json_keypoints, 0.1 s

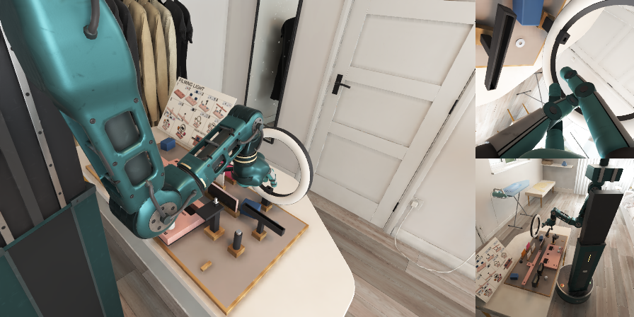R 245 405 180, 34 63 -70, 26 65 72, 30, tips 0 35 135, 16 9 162, -15 9 162. Base. Camera 320 -186 595, -24 83 -51, 94 34 11
{"arm": {"points": [204.6, 328.7, 263.3, 238.9, 388.2, 161.8, 252.1, 420.9, 197.9], "thumb": [0.0, 35.0, 135.1], "index": [15.6, 9.0, 161.5], "middle": [-15.2, 8.8, 161.5]}, "base": [0.0, 0.0, 0.000]}

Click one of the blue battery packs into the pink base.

{"arm": {"points": [186.5, 332.5, 270.9, 223.4, 397.8, 174.0, 224.2, 432.4, 210.6], "thumb": [0.0, 34.8, 134.8], "index": [15.8, 9.0, 161.5], "middle": [-15.0, 8.6, 161.5]}}
